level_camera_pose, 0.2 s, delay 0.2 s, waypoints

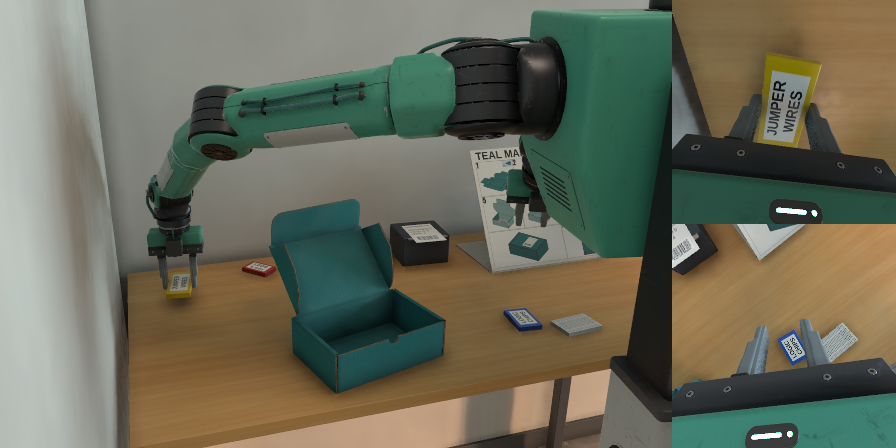R 383 436 1217, 10 84 53, 98 0 -18, 36. L -341 605 1293, 1 100 0, 99 -1 13, 49. Base. Camera 649, 0 34 94, 100 0 0
R596609554510584553598500482036 L415651573501600500599499513049 B500500500

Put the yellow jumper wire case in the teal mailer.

R596609554510584553598500481036 L415636573501600500599499513040 B500500499
